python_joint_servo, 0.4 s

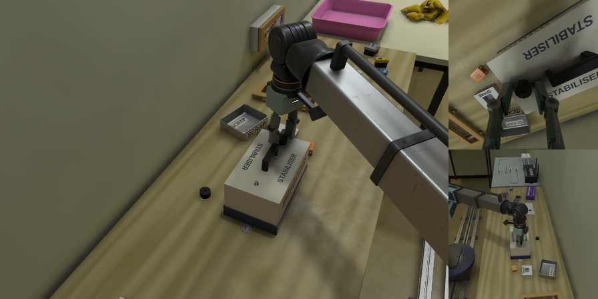R joints 39 98 174 174 0 -98 -12, 673 -504 124, 0 0 -100, 46 89 0, 37. Torso joints 552. Camera 488 101 639, 37 -65 -67, -88 -47 -3
arm.servo_j([0.679, 1.707, 0.174, 0.174, -0.002, -1.706, -0.207])
arm.gripper.move(0.037)
torso.move(0.552)

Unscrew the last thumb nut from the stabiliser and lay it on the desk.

arm.servo_j([0.679, 1.707, 0.174, 0.174, -0.002, -1.708, 0.820])
